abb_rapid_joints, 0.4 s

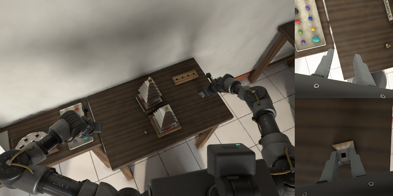R joints 73 21 -123 44 -28 11 -79, 703 -289 812, 34 17 -93, 46 -89 0, 22. L joints 112 66 -123 124 -59 -14 -49, 477 399 1052, 35 -7 -93, -20 -98 0, 40. Torso joints 848. Base. Camera 39 190 2095, 47 -6 -88, -17 -99 -2
T_ROB_R: MoveAbsJ [73.0,20.5,-123.3,44.0,-27.6,10.7,-78.5], vmax, fine, tool0;
T_ROB_R: g_MoveTo 22.4;
T_ROB_L: MoveAbsJ [112.0,66.5,-123.1,124.2,-59.2,-14.4,-48.6], vmax, fine, tool0;
T_ROB_L: g_MoveTo 40.0;
Set_torso [848.3];
Set_base [0.0,0.0,0.0];

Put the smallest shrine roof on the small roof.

T_ROB_R: MoveAbsJ [74.3,21.6,-123.0,46.7,-28.4,9.6,-78.2], vmax, fine, tool0;
T_ROB_R: g_MoveTo 0.1;
T_ROB_L: MoveAbsJ [112.0,66.5,-123.1,124.3,-59.2,-14.5,-48.5], vmax, fine, tool0;
